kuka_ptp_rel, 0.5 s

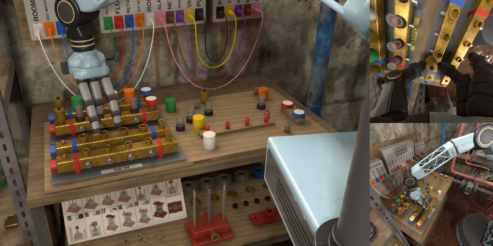R joints -29 63 27 66 -26 61 -149, 677 570 137, -5 -3 -100, -90 -43 6, 24, tips 0 -24 175, 30 95 176, 0 23 177, -30 101 174. Torso joints 590. Camera -328 396 630, 88 -7 -48, -9 -100 -2

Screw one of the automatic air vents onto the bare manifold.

PTP_REL {A1 -6.09, A2 4.83, A3 3.43, A4 -8.83, A5 -4.27, A6 4.75, A7 -13.68}
GRIP(9.1)
